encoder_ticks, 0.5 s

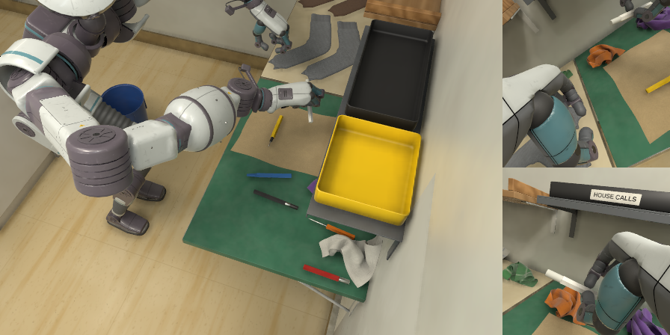R joints 150 33 -119 115 17 -41 126, 808 81 974, 37 51 -78, 87 11 48, 0, tips 24 43 133, 27 70 135, 9 56 81. L joints 134 76 -86 134 68 -77 60, 621 290 956, 1 0 -100, -100 1 -1, 11, tips 24 -36 133, 26 -80 135, 9 -54 93. Torso joints 285. Base. Camera 931 -805 1918, -19 53 -83, 95 32 -1
3749,2429,690,3357,2240,1580,3486,0,24,43,133,27,70,135,9,56,81,3576,2915,1069,3571,2824,1170,2725,11,24,-36,133,26,-80,135,9,-54,93,285,0,0,2048

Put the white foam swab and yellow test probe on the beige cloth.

3756,2368,703,3378,2550,1433,3318,0,25,47,132,28,65,133,9,56,81,3575,2915,1068,3571,2823,1171,2725,11,24,-37,133,26,-80,135,9,-54,93,286,0,0,2048
